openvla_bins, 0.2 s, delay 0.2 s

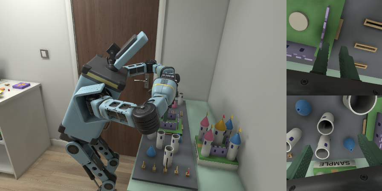R 117 111 993, -5 92 40, 0 -40 92, 82. L 202 74 1301, -4 92 40, 14 -39 91, 19. Base. Camera 1570, 5 -92 -40

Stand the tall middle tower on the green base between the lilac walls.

115 127 145 127 129 128 167 139 99 149 128 120 125 45 128 128 128
